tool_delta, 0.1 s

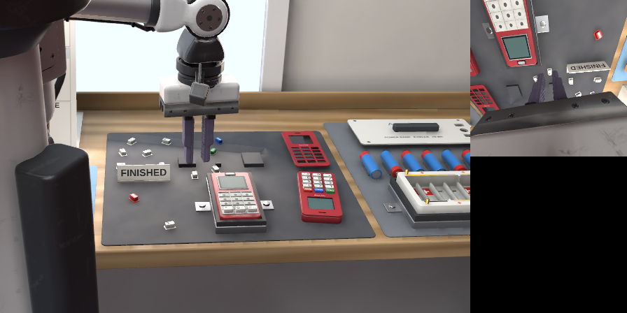R -31 509 983, 0 100 -1, -97 0 -26, 15. Base. Camera 554, 2 46 89, 100 -5 0

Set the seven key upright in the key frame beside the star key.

R496501521500500511500
